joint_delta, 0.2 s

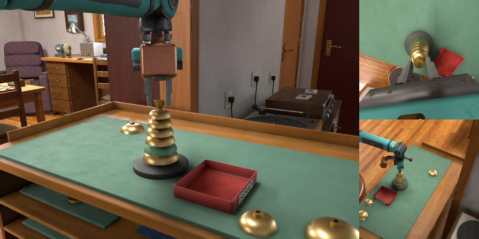R joints -3 7 84 0 89 150, 734 35 183, 0 0 -100, 55 -83 0, 33. Camera 137 -337 341, 85 45 -28, 47 -89 -1

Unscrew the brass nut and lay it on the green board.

R500500500501501503500
